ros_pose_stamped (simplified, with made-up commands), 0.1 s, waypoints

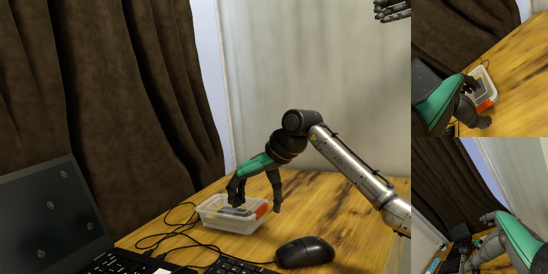R 410 97 449, -27 91 -31, 94 32 11, 96, tips 15 -12 123, 21 106 124, 4 106 125, -13 107 122, -28 104 102. L 487 456 58, 7 5 -100, -82 -57 -9, 71, tips 15 -3 124, 21 -89 126, 4 -90 125, -12 -90 122, -28 -91 108. Camera -152 774 368, 93 -31 -20, -34 -93 -13
right_pose: {position: {x: 0.4100, y: 0.0975, z: 0.4485}, orientation: {x: -0.442, y: -0.677, z: -0.379, w: 0.451}}
right_gripper: {position: 0.0960}
right_thumb: {thumb_x: 0.0149, thumb_y: -0.0120, thumb_z: 0.1231}
right_index: {index_x: 0.0211, index_y: 0.1056, index_z: 0.1242}
right_middle: {middle_x: 0.0039, middle_y: 0.1063, middle_z: 0.1253}
right_ring: {ring_x: -0.0126, ring_y: 0.1067, ring_z: 0.1216}
right_little: {little_x: -0.0281, little_y: 0.1044, little_z: 0.1022}
left_pose: {position: {x: 0.4872, y: 0.4565, z: 0.0582}, orientation: {x: -0.886, y: 0.462, z: -0.021, w: 0.037}}
left_gripper: {position: 0.0710}
left_thumb: {thumb_x: 0.0151, thumb_y: -0.0033, thumb_z: 0.1240}
left_index: {index_x: 0.0206, index_y: -0.0889, index_z: 0.1256}
left_middle: {middle_x: 0.0040, middle_y: -0.0896, middle_z: 0.1246}
left_ring: {ring_x: -0.0124, ring_y: -0.0898, ring_z: 0.1219}
left_little: {little_x: -0.0276, little_y: -0.0911, little_z: 0.1082}

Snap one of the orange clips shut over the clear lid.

right_pose: {position: {x: 0.4126, y: 0.0997, z: 0.4476}, orientation: {x: -0.443, y: -0.677, z: -0.378, w: 0.451}}
left_pose: {position: {x: 0.4859, y: 0.4558, z: 0.0733}, orientation: {x: -0.886, y: 0.462, z: -0.009, w: 0.022}}
left_gripper: {position: 0.0923}
left_thumb: {thumb_x: 0.0150, thumb_y: 0.0042, thumb_z: 0.1243}
left_index: {index_x: 0.0210, index_y: -0.0980, index_z: 0.1248}
left_middle: {middle_x: 0.0038, middle_y: -0.1069, middle_z: 0.1251}
left_ring: {ring_x: -0.0124, ring_y: -0.0975, ring_z: 0.1218}
left_little: {little_x: -0.0275, little_y: -0.0974, little_z: 0.1060}
